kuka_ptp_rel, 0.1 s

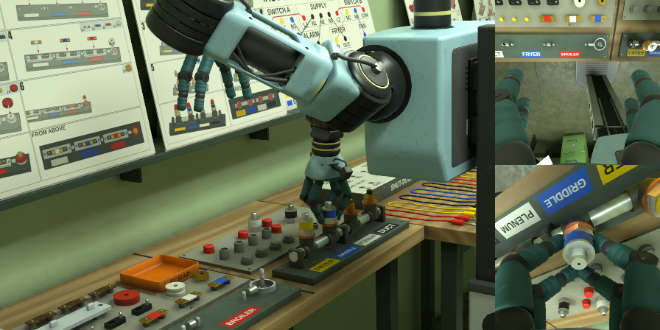R joints 66 51 -88 125 64 -86 11, 372 -155 84, 8 -4 -100, 44 90 0, 24, tips 19 -19 130, 19 21 131, -19 5 126, -19 -5 126. L joints 142 56 -110 118 -54 98 -30, 358 202 389, 0 0 -100, 0 -100 0, 112, tips 19 66 131, 19 -66 131, -19 -66 131, -19 66 131. Torso joints 736. Base. Camera -544 1279 597, 60 -77 -23, -79 -60 -5

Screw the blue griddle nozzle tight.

R: PTP_REL {A1 -1.37, A2 -0.20, A3 1.34, A4 0.11, A5 -0.14, A6 -1.68, A7 11.68}
R: GRIP(9.0)
R: SET_ring({ring_x 0.0, ring_y 0.0, ring_z -1.0})
